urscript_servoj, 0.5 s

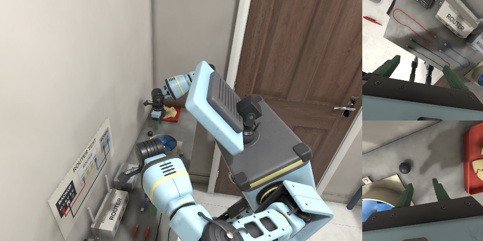R joints 37 108 -32 100 -75 65 -154, 360 -600 58, -2 0 -100, -43 -90 1, 50. L joints 144 26 -92 99 -67 95 -106, 468 86 264, 0 0 -100, 0 -100 0, 110. Torso joints 373. Base. Camera 504 604 946, -19 -80 -57, -98 20 5
servoj([0.6456, 1.8813, -0.5581, 1.7495, -1.3173, 1.1362, -2.6847]) # right
rq_move(140) # right
servoj([2.5064, 0.4515, -1.5998, 1.7223, -1.1718, 1.6650, -1.8562]) # left
rq_move(0) # left
set_torso([0.373])
set_base([0.000, 0.000, 0.0000])

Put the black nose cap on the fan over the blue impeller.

servoj([0.3787, 1.7105, -0.1223, 1.6707, -1.4560, 1.3156, -2.3955]) # right
set_base([0.000, 0.000, 0.0001])
